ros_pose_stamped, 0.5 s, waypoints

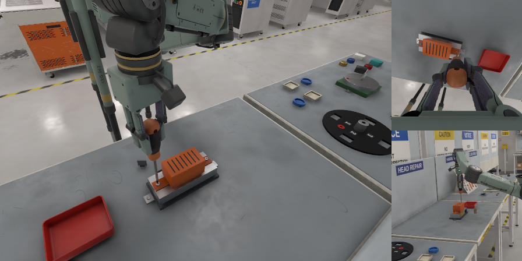R 719 -168 217, 0 0 -100, 22 -98 0, 31. Base. Camera 1000 -266 499, -60 44 -67, 56 83 4
pose: {position: {x: 0.7189, y: -0.1680, z: 0.2174}, orientation: {x: -0.994, y: -0.108, z: 0.002, w: 0.000}}
gripper: {position: 0.0306}
base: {forward: 0.0000, left: 0.0000, turn_left: 0.000}

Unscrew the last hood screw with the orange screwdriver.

pose: {position: {x: 0.7175, y: -0.1694, z: 0.2178}, orientation: {x: -0.884, y: 0.467, z: 0.002, w: -0.002}}
gripper: {position: 0.0000}
base: {forward: -0.0002, left: 0.0000, turn_left: 0.000}
